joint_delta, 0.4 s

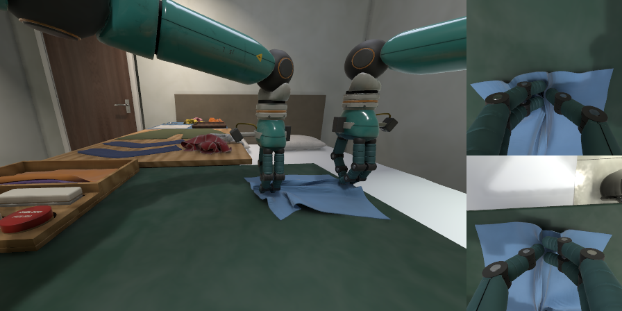R joints 91 64 -64 88 86 -88 -141, 562 -254 837, 0 0 -100, -100 -9 0, 0, tips 0 -8 145, 12 6 144, -12 6 145. L joints 113 18 -86 58 -85 80 69, 557 -75 819, 1 0 -100, 99 10 1, 0, tips 0 10 145, 12 -6 146, -12 -7 145. Torso joints 409. Base. Head 0 15. Camera 193 0 986, 97 0 -26, 0 -100 0

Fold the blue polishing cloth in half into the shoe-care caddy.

Rt500502499i500500500m500499499 L511503508499512517498500t500497499i500500500m500503499 B500500500
